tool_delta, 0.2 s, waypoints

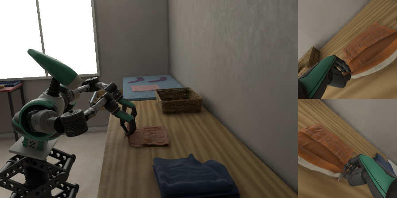R -135 535 1424, 0 100 -1, 100 0 0, 0, tips 19 44 122, 26 58 126, 3 55 123, -13 53 121, -27 54 109. L -145 534 1667, -1 100 1, -100 -1 -1, 1, tips 15 -44 121, 21 -60 125, 4 -60 125, -12 -54 122, -28 -56 109. Base. Camera 1393, -1 24 97, 100 4 0

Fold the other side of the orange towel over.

R499518495500500500500t500525486i494481492m501494497r500499500l500500500 L500481495500500500499t504477488i499518493m501510496r500500500l500500500 B500500500
